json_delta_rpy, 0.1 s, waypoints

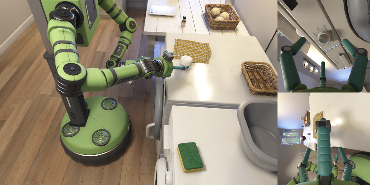R 543 -177 943, 60 68 -42, 39 -71 -59, 102. L 422 -6 778, 100 0 0, 0 11 -99, 102. Camera 430 -938 1528, -6 70 -72, 100 8 0

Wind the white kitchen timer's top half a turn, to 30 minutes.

{"right": {"position": {"x": 31.6, "y": 45.5, "z": -0.5}, "rotation": {"roll": -18.9, "pitch": 12.1, "yaw": 18.5}}, "left": {"position": {"x": 0.2, "y": -0.1, "z": 0.0}, "rotation": {"roll": -0.1, "pitch": -0.2, "yaw": 0.1}}}
